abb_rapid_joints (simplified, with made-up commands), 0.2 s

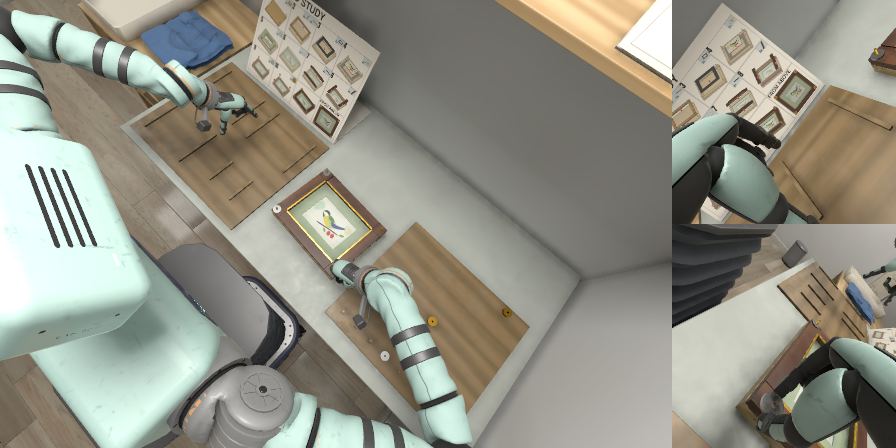R joints 50 79 -60 127 112 -54 -25, 346 -183 89, -1 0 -100, 2 100 0, 10, tips 13 24 104, 13 54 105, 5 38 53. L joints 81 94 -86 130 70 -54 76, 449 288 160, 0 0 -100, -98 18 0, 60, tips 13 10 103, 13 -89 104, 5 -36 62. Torso joints 247. Base. Camera 183 -228 871, 31 18 -93, 68 -73 8
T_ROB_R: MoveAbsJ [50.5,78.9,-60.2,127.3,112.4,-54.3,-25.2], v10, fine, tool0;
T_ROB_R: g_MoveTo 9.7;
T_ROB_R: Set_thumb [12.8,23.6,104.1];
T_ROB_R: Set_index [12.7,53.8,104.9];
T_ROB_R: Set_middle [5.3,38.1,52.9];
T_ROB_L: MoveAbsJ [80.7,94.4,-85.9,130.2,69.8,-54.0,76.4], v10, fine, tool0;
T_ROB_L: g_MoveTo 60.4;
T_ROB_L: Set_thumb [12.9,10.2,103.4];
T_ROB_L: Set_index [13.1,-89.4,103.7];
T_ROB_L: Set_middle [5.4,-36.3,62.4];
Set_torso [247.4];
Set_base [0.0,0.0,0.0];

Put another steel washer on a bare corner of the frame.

T_ROB_R: MoveAbsJ [51.3,72.4,-62.3,124.8,106.0,-54.1,-20.5], v200, fine, tool0;
T_ROB_R: g_MoveTo 0.0;
T_ROB_R: Set_thumb [12.8,28.9,102.9];
T_ROB_R: Set_index [13.7,48.8,103.9];
T_ROB_R: Set_middle [5.3,37.1,53.9];
T_ROB_L: MoveAbsJ [80.7,94.4,-85.9,130.2,69.7,-54.0,76.5], v10, fine, tool0;
T_ROB_L: g_MoveTo 60.5;
T_ROB_L: Set_thumb [13.6,10.0,103.6];
T_ROB_L: Set_index [13.1,-89.3,103.5];
T_ROB_L: Set_middle [5.4,-36.3,62.9];
Set_base [0.3,0.0,0.0];
